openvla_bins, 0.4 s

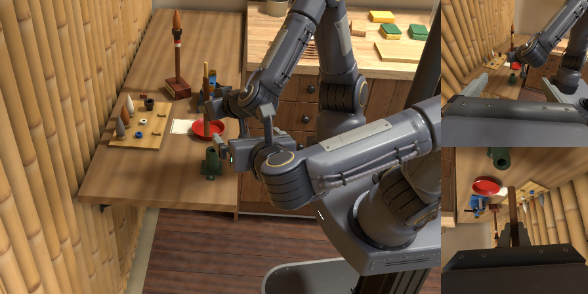R -36 -102 1209, -53 -1 85, -81 30 -51, 14. L 51 -20 901, -22 -31 92, 98 -10 20, 110. Base. Camera 860, 4 -79 -61

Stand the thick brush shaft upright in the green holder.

140 152 139 145 121 128 0 128 128 128 128 128 128 255 128 128 128
